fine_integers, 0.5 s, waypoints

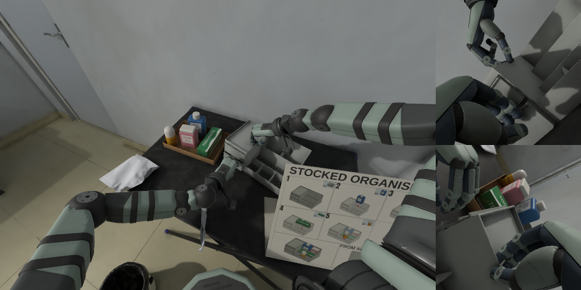R 546 -259 860, 21 -2 -98, 59 80 11, 0, tips 13 32 104, 20 46 104, 5 42 104, -8 36 47. L 497 -164 791, 49 -45 -75, -53 52 -67, 6, tips 13 -30 105, 18 -48 105, 3 -49 105, -10 -49 102. Base. Head -12 46. Camera 131 -17 1329, 67 -14 -73, -20 -98 0
54645,-25894,85958,9328,27814,674,0,1270,3194,10417,1970,4573,10445,511,4164,10412,-836,3614,4675,49691,-16396,79148,-10509,24720,-9336,642,1278,-2959,10450,1762,-4842,10550,313,-4880,10531,-1015,-4945,10171,0,0,0,-2057,8090

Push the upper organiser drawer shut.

54543,-25992,85441,9370,27878,611,0,1222,4097,10117,1972,4378,10471,453,3680,10144,-833,3572,4707,50441,-17320,76998,-10510,24721,-9325,740,1280,-2987,10455,1759,-4836,10550,291,-4936,10582,-1015,-4927,10164,-15,34,-1,-2031,8093
